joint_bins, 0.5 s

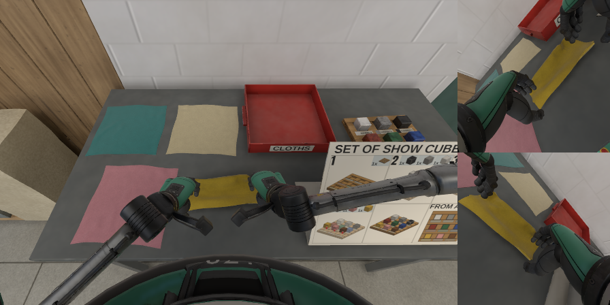R joints 69 47 -119 127 5 -65 96, 319 -82 61, 3 -1 -100, 97 26 3, 50, tips 15 14 124, 21 79 125, 4 79 125, -12 80 122, -27 81 109. L joints -19 32 -31 130 -5 -62 32, 302 106 61, 3 0 -100, -97 24 -3, 50, tips 15 -14 124, 21 -79 125, 4 -79 125, -12 -80 122, -28 -82 109. Torso joints 392. Base. Head 0 54. Camera 78 0 621, 58 0 -82, 0 -100 0

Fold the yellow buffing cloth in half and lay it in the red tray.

128 129 126 130 125 126 130 133 128 128 128 128 128 128 128 128 128 128 128 128 128 128 128 124 130 128 131 126 129 129 133 128 128 128 128 128 128 128 128 128 128 128 128 128 128 128 128 128 128 128 128 128
